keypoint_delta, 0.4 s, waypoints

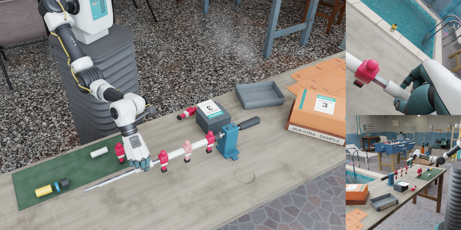R -126 939 770, 0 100 0, 46 0 -89, 8, tips 15 30 124, 16 63 125, 7 44 69, -9 40 60, -21 39 54. Base. Camera 1060, -1 67 74, 100 2 0

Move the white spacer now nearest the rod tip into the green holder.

R412501455504500494496500509t501513497i502487496m500500496r500500497l500500498
